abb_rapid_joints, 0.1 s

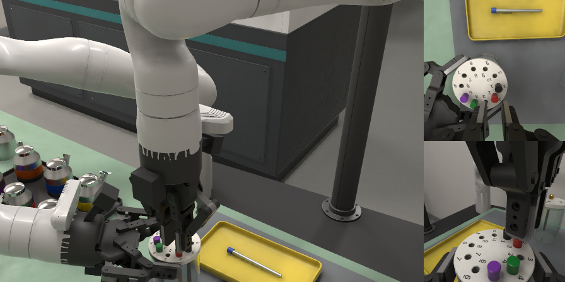R joints 141 -68 129 94 -21 78 126, 416 -142 948, -49 85 -17, 87 50 0, 74. L joints 69 44 45 56 -30 89 -27, 435 -120 1006, 0 0 -100, 11 99 0, 17. Camera 828 158 1431, -75 -42 -51, -49 87 0
T_ROB_R: MoveAbsJ [140.6,-68.1,128.7,93.7,-21.5,77.6,126.0], vmax, fine, tool0;
T_ROB_R: g_MoveTo 74.3;
T_ROB_L: MoveAbsJ [68.9,44.4,45.2,56.3,-29.8,89.2,-26.6], vmax, fine, tool0;
T_ROB_L: g_MoveTo 17.2;

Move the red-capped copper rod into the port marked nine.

T_ROB_R: MoveAbsJ [140.6,-68.4,128.7,93.7,-21.3,77.5,126.1], vmax, fine, tool0;
T_ROB_R: g_MoveTo 55.3;
